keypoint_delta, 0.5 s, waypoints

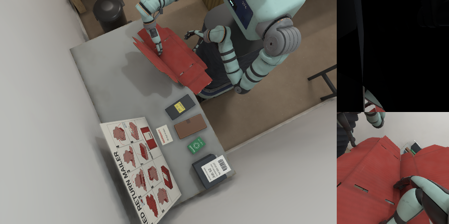R -59 960 545, -1 100 1, 36 2 -93, 80, tips 7 0 103, 17 88 102, 3 96 99. L 128 998 575, -56 77 -32, 47 -3 -88, 69, tips 15 0 106, 18 -82 105, 4 -82 105. Base. Camera 1772, 0 98 18, 100 0 0

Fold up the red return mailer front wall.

R480515530522504503489497484t508468486i500514495m500505500 L497501501503501496499501504t498504499i500500500m500500500 B500500499
